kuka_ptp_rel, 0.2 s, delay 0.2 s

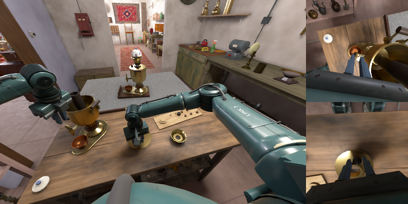R joints 82 15 -105 92 82 -74 68, 423 -15 46, -1 0 -100, -20 98 0, 33. L joints 90 50 -83 98 77 -101 -70, 501 292 219, 11 22 -97, 90 -43 0, 15. Torso joints 400. Base. Head -14 38. Camera 113 -21 551, 76 -19 -62, -24 -97 0

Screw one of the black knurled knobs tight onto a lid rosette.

R: PTP_REL {A1 1.01, A2 -0.31, A3 -0.72, A4 0.03, A5 0.97, A6 0.36, A7 -22.31}
L: PTP_REL {A1 0.29, A2 -0.06, A3 0.12, A4 -0.11, A5 0.21, A6 -0.30, A7 -0.10}
SET_torso({t1 -2.9})
